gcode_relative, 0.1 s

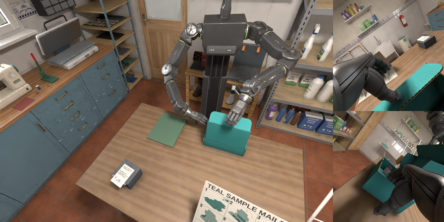R 544 -86 918, 11 42 -90, 22 87 43, 70, tips 13 -2 105, 18 81 105, 4 81 105, -11 81 103, -23 82 89. L 675 46 1124, 22 -28 -93, -88 36 -32, 57, tips 12 -5 105, 18 -74 105, 3 -74 105, -11 -75 102, -23 -76 91. Base. Camera 1315 -96 1832, -67 -20 -71, -20 98 -9

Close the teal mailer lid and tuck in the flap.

T1 G91 G1 X0.0 Y0.0 Z0.0 A0.0 B0.0 C0.0 S55.4
T2 G91 G1 X-12.9 Y3.2 Z-7.5 A-0.3 B-0.4 C0.0 S57.2
